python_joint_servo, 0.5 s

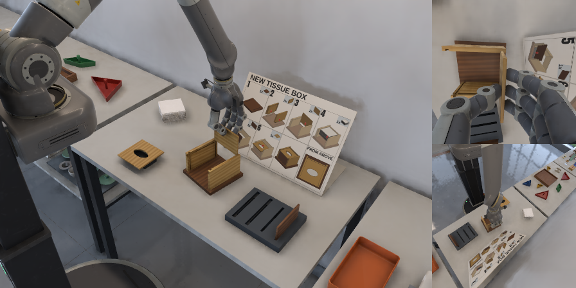R joints -2 51 -13 106 23 25 -37, 592 -86 175, 8 -1 -100, 100 -5 8, 0, tips 0 -14 175, 30 9 177, 0 9 178, -30 9 178. Torso joints 928. Base. Camera -181 -874 974, 53 58 -62, 74 -68 0
arm.servo_j([-0.032, 0.886, -0.236, 1.853, 0.398, 0.440, -0.645])
arm.gripper.move(0.000)
arm.move_thumb(0.000, -0.014, 0.175)
arm.move_index(0.030, 0.009, 0.177)
arm.move_middle(0.000, 0.009, 0.178)
arm.move_ring(-0.030, 0.009, 0.178)
torso.move(0.928)
base.move(0.000, 0.000, 0.000)

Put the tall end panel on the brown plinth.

arm.servo_j([-0.029, 0.894, -0.231, 1.850, 0.402, 0.432, -0.644])
arm.move_thumb(0.000, 0.013, 0.160)
arm.move_index(0.030, -0.006, 0.171)
arm.move_middle(0.000, -0.006, 0.171)
arm.move_ring(-0.030, -0.005, 0.171)
